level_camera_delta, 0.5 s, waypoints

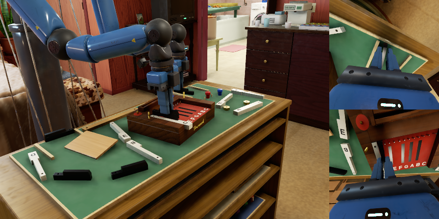R -9 328 800, 6 100 1, 56 -4 83, 10. L 41 383 1179, 0 100 0, 50 1 87, 17. Base. Camera 423, -2 38 92, 100 5 0

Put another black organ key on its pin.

R499513498503500503490 L500499500500500500483 B500500500
